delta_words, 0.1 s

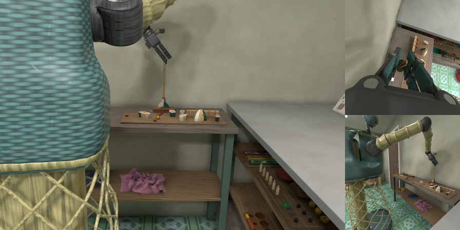R -30 149 1683, 63 78 3, 5 0 -100, 18. Base. Camera 463, 1 28 96, 100 -3 0

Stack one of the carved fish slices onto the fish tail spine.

R down 45 near 1 tipaway 0 close 18 B500500500
